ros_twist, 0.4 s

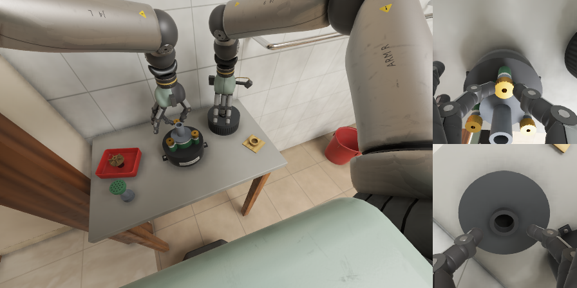R 624 -235 101, 0 0 -100, -89 45 0, 54, tips 0 -36 145, 23 101 131, 0 35 146, -23 102 129. L 582 -37 131, -1 1 -100, 5 -100 -1, 18, tips 0 18 145, 23 -78 144, 0 -17 146, -23 -78 145. Base. Camera 127 -26 557, 57 -20 -80, -33 -94 0

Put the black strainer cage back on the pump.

right_twist: {linear: {x: 0.001, y: -0.001, z: -0.052}, angular: {x: 0.00, y: 0.00, z: 0.00}}
right_gripper: {position: 0.047}
right_thumb: {thumb_x: 0.000, thumb_y: 0.013, thumb_z: 0.000}
right_index: {index_x: 0.000, index_y: -0.002, index_z: 0.002}
right_middle: {middle_x: 0.000, middle_y: -0.013, middle_z: 0.000}
right_ring: {ring_x: 0.000, ring_y: 0.000, ring_z: 0.000}
left_twist: {linear: {x: -0.002, y: 0.003, z: -0.002}, angular: {x: 0.00, y: 0.00, z: 0.00}}
left_gripper: {position: 0.020}
left_thumb: {thumb_x: 0.000, thumb_y: 0.037, thumb_z: 0.009}
left_index: {index_x: 0.000, index_y: 0.002, index_z: -0.002}
left_middle: {middle_x: 0.000, middle_y: -0.052, middle_z: 0.020}
left_ring: {ring_x: 0.000, ring_y: -0.004, ring_z: 0.000}
cmd_vel: {linear: {x: 0.000, y: 0.000}, angular: {z: 0.000}}
